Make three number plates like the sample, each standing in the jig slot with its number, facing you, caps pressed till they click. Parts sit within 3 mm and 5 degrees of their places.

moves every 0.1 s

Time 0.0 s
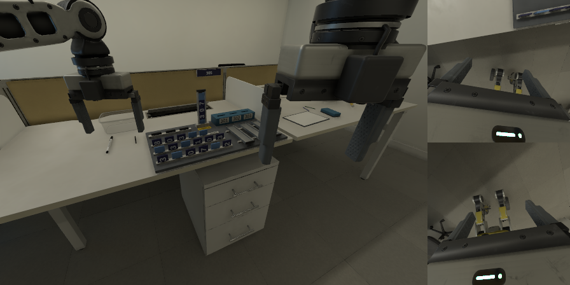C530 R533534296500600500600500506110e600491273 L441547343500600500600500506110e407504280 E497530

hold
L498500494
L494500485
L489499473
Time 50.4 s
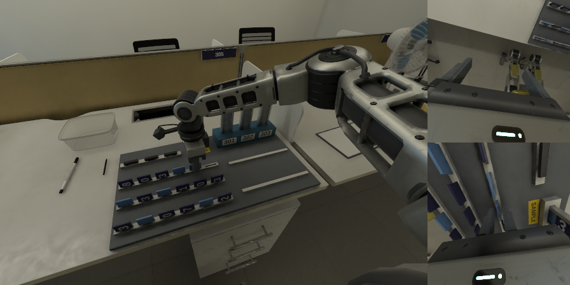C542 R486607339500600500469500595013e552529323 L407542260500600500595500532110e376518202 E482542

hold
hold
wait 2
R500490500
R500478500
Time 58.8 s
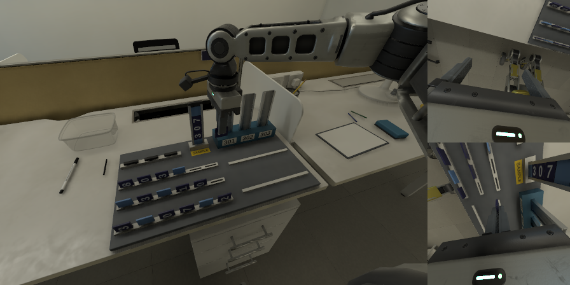C542 R506576345500600500469500595003e573515318 L407542260500600500595500532110e376518202 E482542

R506463544e485489501
R506464543e481490502
R507466542e478491502
R508476540e477495502
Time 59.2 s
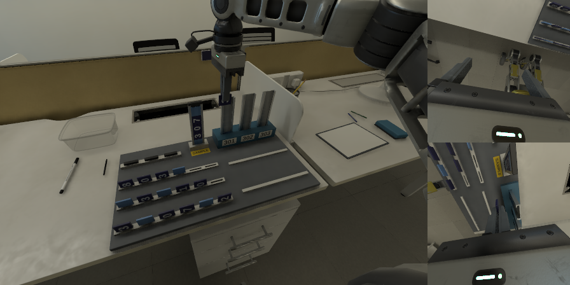C542 R509561363500600499469501595003e565511319 L407542260500600500595500532110e376518202 E482542

R508489536
R508503528
R507509519
R504508510
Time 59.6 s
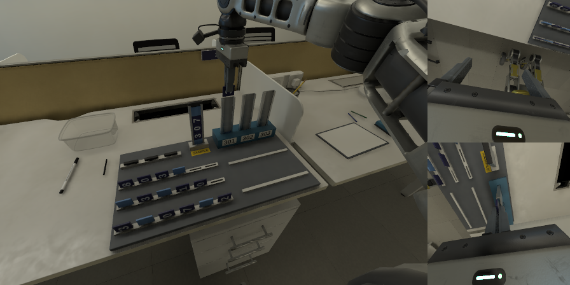C542 R512560375500600500469500595003e557512320 L407542260500600500595500532110e376518202 E482542

hold
hold
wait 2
R500501500
R500503500
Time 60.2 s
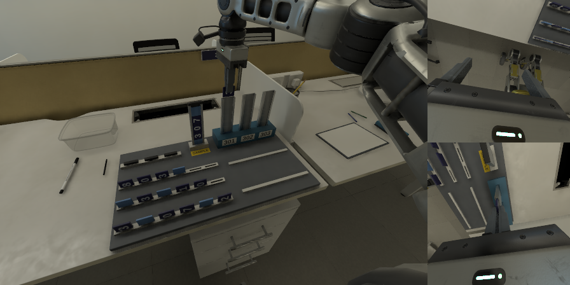C542 R512561376500600500469500595003e557513320 L407542260500600500595500532110e376518202 E482542

R500506500
R500506500
R500505500
R500505500
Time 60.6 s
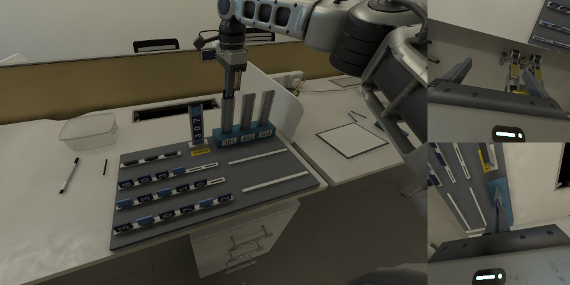C542 R512563376500600500469500595003e558514320 L407542260500600500595500532110e376518202 E482542

R500506500
R500506500
R500504500
hold
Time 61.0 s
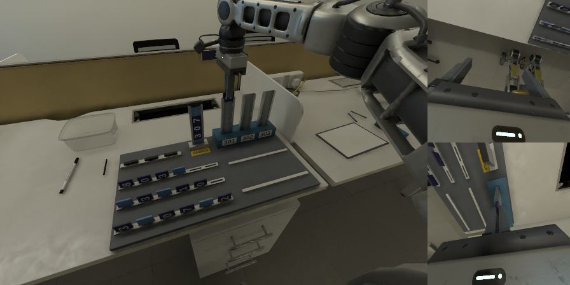C542 R512565376500600500469500595003e558515321 L407542260500600500595500532110e376518202 E482542

hold
hold
R500500500500500500515
hold
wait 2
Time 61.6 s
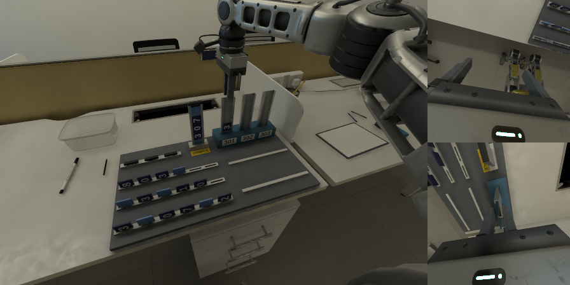C542 R512565376500600500469500595018e558515321 L407542260500600500595500532110e376518202 E482542

hold
hold
R499493494
R497488486
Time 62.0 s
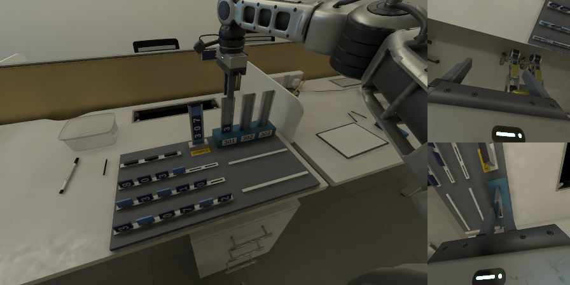C542 R512564375500600500469500595018e559514320 L407542260500600500595500532110e376518202 E482542

R492491473
R487501462e519492495
R484512457e517495496
R483520456
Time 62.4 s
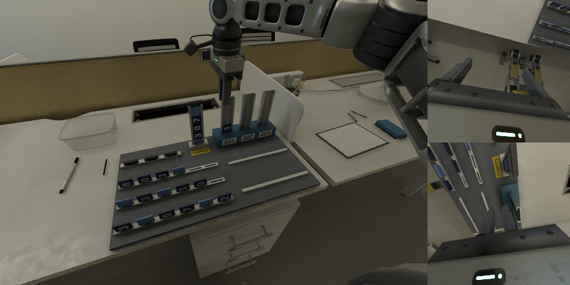C542 R508563363500600501469499595018e566511319 L407542260500600500595500532110e376518202 E482542

R483529460
R484535464
R484537466
R485537466e496510503
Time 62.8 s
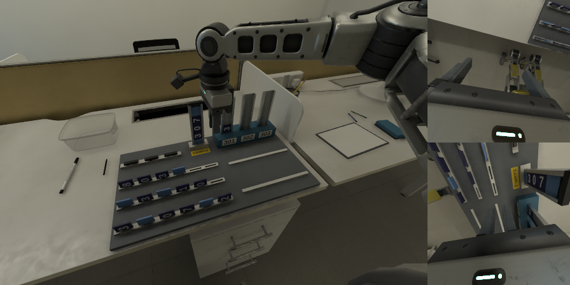C542 R500578345500600501469499595018e567516320 L407542260500600500595500532110e376518202 E482542

R485537466e494509503
R485537466e490512504
R485535468e488512504
R486532470
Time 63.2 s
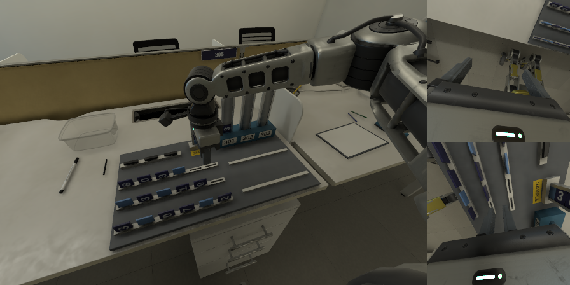C542 R495591332500600500469500595018e563520321 L407542260500600500595500532110e376518202 E482542

R490524477
R494517485
R497508493
hold
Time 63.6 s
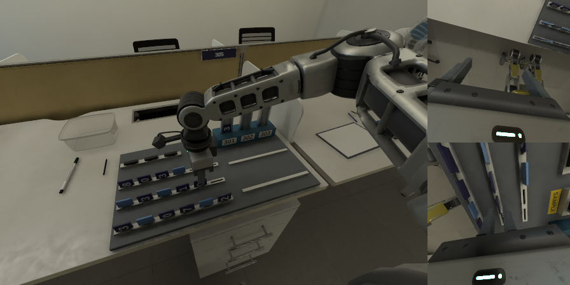C542 R491601323500600500469500595018e559524322 L407542260500600500595500532110e376518202 E482542

hold
hold
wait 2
R500507500
R500514500
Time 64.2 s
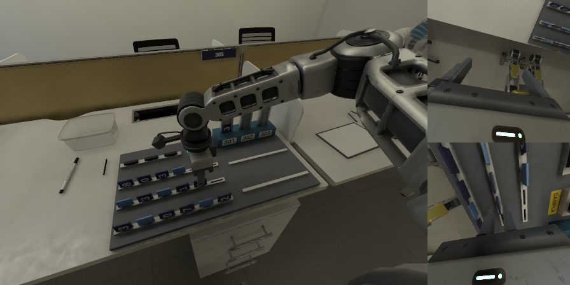C542 R491602323500600500469500595018e559524322 L407542260500600500595500532110e376518202 E482542

R500516500
R500514500
R500508500
R500503500
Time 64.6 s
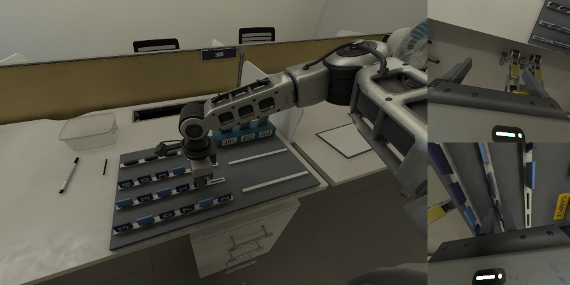C542 R491607323500600500469500595018e558527322 L407542260500600500595500532110e376518202 E482542

hold
R500500500500500500482
hold
hold
hold
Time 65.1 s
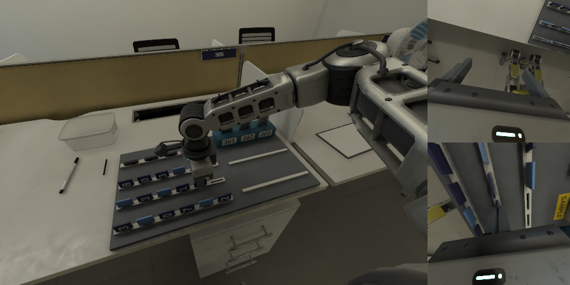C542 R491607323500600500469500595003e558527322 L407542260500600500595500532110e376518202 E482542

hold
hold
R500490500
R500479501
R501466503e505482498
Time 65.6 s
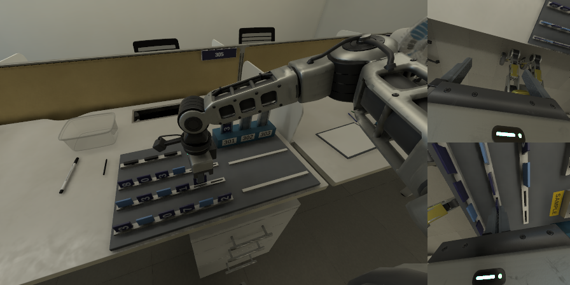C542 R491602323500600500469500595003e559525322 L407542260500600500595500532110e376518202 E482542

R503458507e510476496
R507456518
R511460529
R515465537
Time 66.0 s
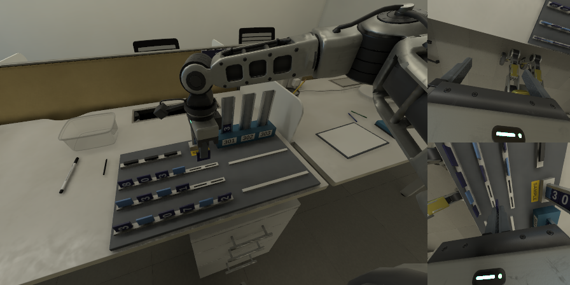C542 R494584333500600500469500595003e564517320 L407542260500600500595500532110e376518202 E482542

R516468539
R516469540
R516468541
R517469541e498489498
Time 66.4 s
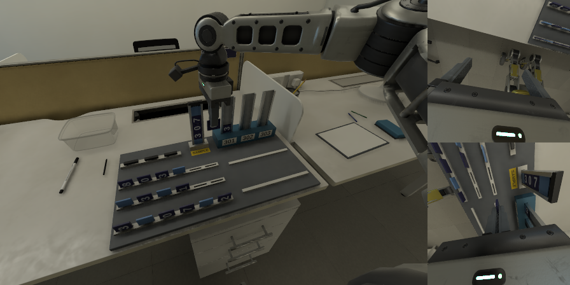C542 R501570350500600500469500595003e567514319 L407542260500600500595500532110e376518202 E482542

R516469540
R516469540
R516472539
R515483536
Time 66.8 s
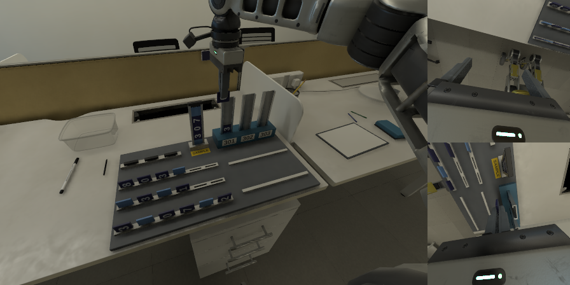C542 R508558367500600500469500595003e563511319 L407543260500600500595500532110e376518202 E482542

R513495532
R510506524
R507510517
R503508509
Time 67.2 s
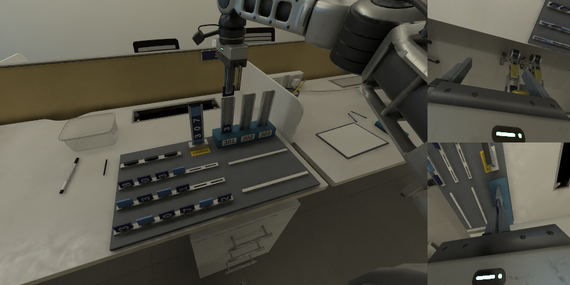C542 R512560376500600500469500595003e557513320 L407543260500600500595500532110e376518202 E482542

R501503503
hold
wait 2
R500501500
R500503500
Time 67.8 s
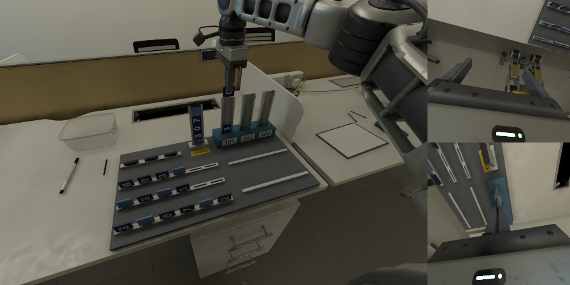C542 R512561376500600500469500595003e557513320 L407543260500600500595500532110e376518202 E482542

R500505500
R500506500
R500505500
R500505500
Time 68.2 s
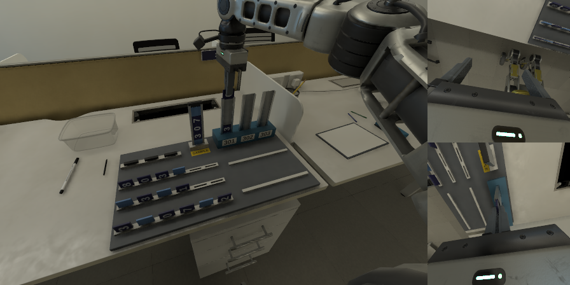C542 R512563376500600500469500595003e557515321 L407543260500600500595500532110e376518202 E482542

R500505500
R500506500
R500505500
hold
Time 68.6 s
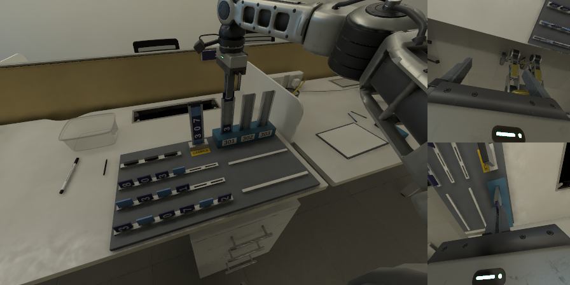C542 R512565376500600500469500595003e558516321 L407543260500600500595500532110e376518202 E482542

hold
hold
R500500500500500500515
hold
hold
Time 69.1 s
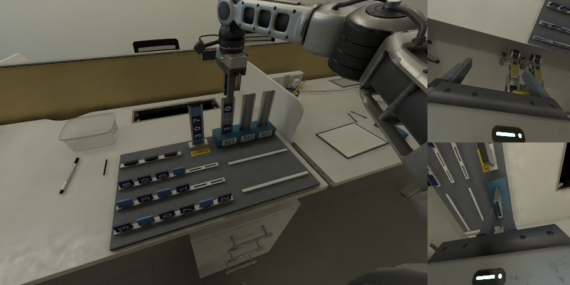C542 R512565376500600500469500595018e558516321 L407543260500600500595500532110e376518202 E482542

hold
hold
hold
R499493492e506492497
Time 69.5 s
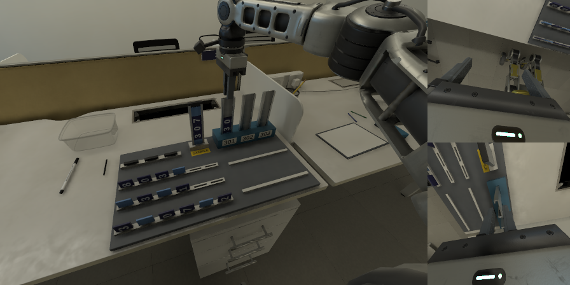C542 R512565376500600500469500595018e558516321 L407543260500600500595500532110e376518202 E482542

R496487483
R490492469
R484503458
R479515454
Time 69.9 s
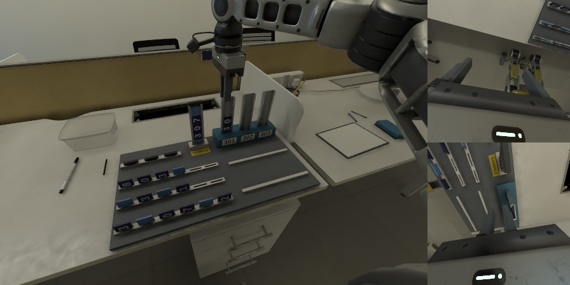C542 R509562367500600501469500595018e564512319 L407542260500600500595500532110e376518202 E482542

R476523455e505502500
R475531459e497504502
R475534462
R474536463
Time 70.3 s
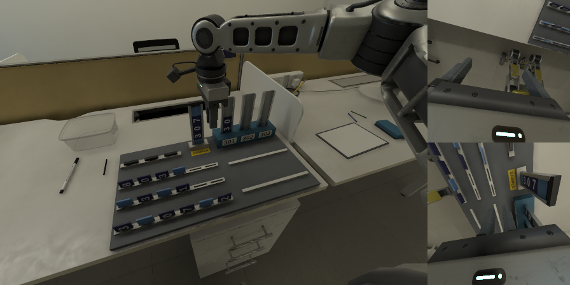C542 R498575346500600501469499595018e565514320 L407542260500600500595500532110e376518202 E482542

R473535464
R474535464
R474535464e477512504
R475534465e475512503
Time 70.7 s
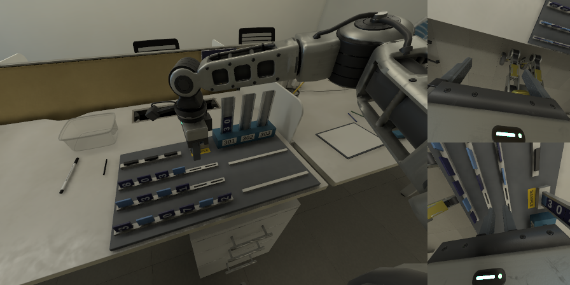C542 R487590331500600500469500595018e556519322 L407542260500600500595500532110e376518202 E482542

R477531468e475513502
R482525475e480511501
R488517484e486506500
R494508492e493504500
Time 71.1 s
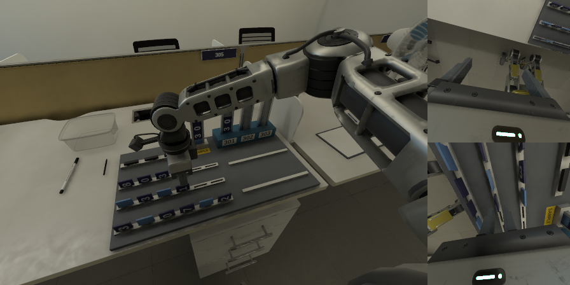C542 R479600320500600500469500595018e548524322 L407542260500600500595500532110e376518202 E482542

Re499501500
hold
hold
hold
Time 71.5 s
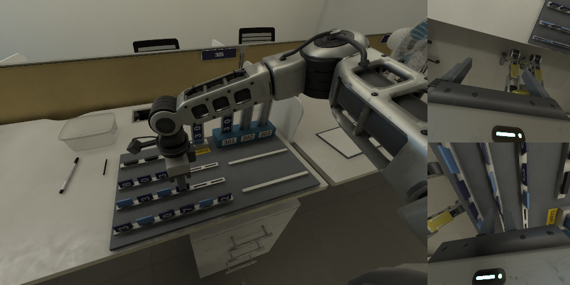C542 R478601319500600500469500595018e547524322 L407542260500600500595500532110e376518202 E482542

R500507500
R500513500
R500516500
R500513500
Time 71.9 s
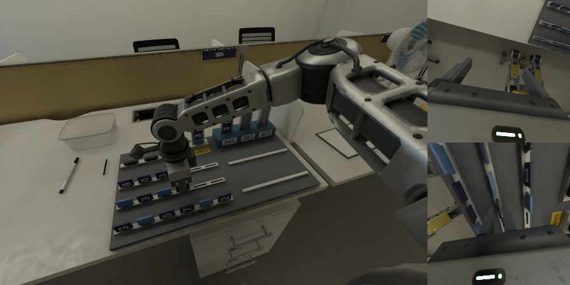C542 R479606319500600500469500595018e546526322 L407542260500600500595500532110e376518202 E482542

R500508500
hold
hold
R500500500500500500482
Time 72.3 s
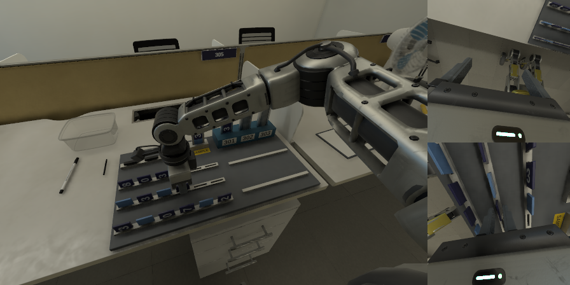C542 R479607319500600500469500595018e546528322 L407542260500600500595500532110e376518202 E482542

hold
hold
hold
hold
hold
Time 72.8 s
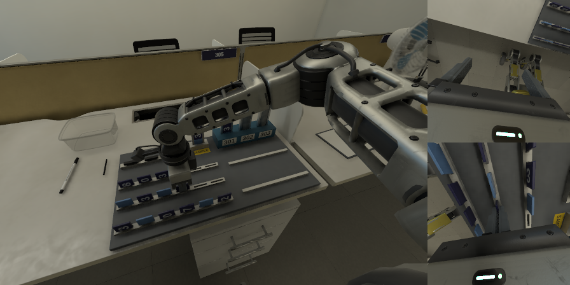C542 R478607319500600500469500595003e546528322 L407542260500600500595500532110e376518202 E482542

R500491500
R500480500
R501467502
R504460506
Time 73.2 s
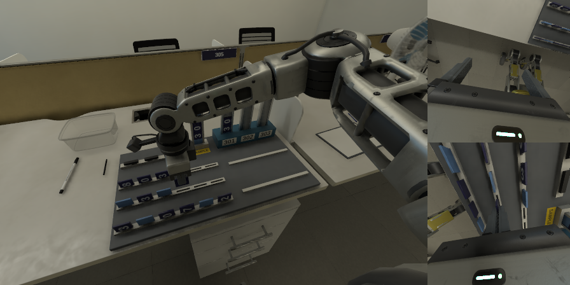C542 R479597320500600500469500595003e548524322 L407542260500600500595500532110e376518202 E482542

R510459516e516477497
R516463526
R521468534
R523471537
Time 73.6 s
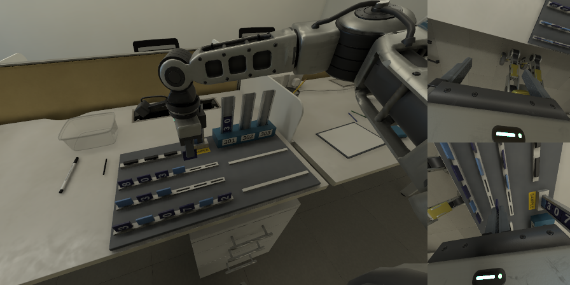C542 R486582331500600500469500595003e555516321 L407542260500600500595500532110e376518202 E482542

R523473538
R523473538
R523473538
R523473538e508491497
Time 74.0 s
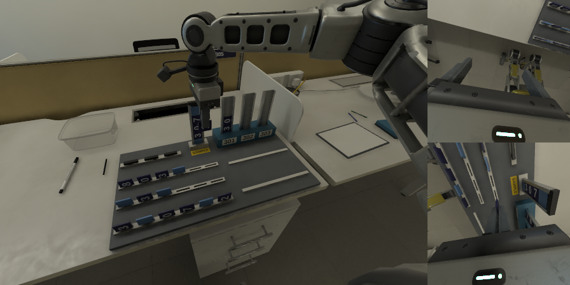C542 R496570348500600500469500595003e562513320 L407542260500600500595500532110e376518202 E482542

R524474538e505491497
R524474538e500492498
R523474537
R522476537
